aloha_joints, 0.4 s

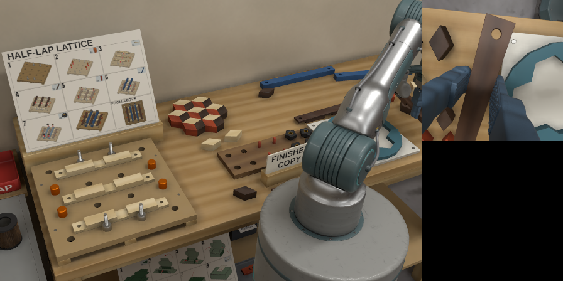R joints 61 58 67 0 54 -49, 373 -610 104, 0 -1 -100, 20 98 0, 31. Torso joints 298. Base. Camera -657 631 1077, 72 -34 -60, -41 -91 2
[1.058, 1.020, 1.178, -0.003, 0.935, -0.858, 0.34, 0.298, 0.000, 0.000, 0.000]

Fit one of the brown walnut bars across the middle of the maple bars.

[0.965, 0.760, 1.561, 0.001, 0.815, -0.794, 0.00, 0.298, 0.000, 0.000, 0.000]
